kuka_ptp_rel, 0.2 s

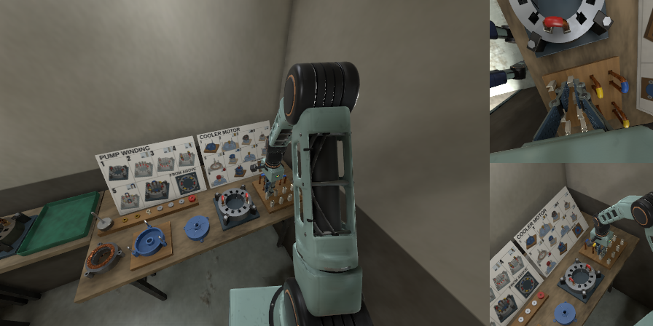R joints -1 35 -3 108 2 36 -113, 500 -12 57, 0 0 -100, 94 34 0, 13. Torso joints 424. Base. Camera 4 131 696, 74 -4 -67, -5 -100 0

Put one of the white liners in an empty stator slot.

PTP_REL {A1 -0.37, A2 -3.37, A3 0.19, A4 -0.26, A5 -0.55, A6 3.60, A7 0.45}
GRIP(7.2)
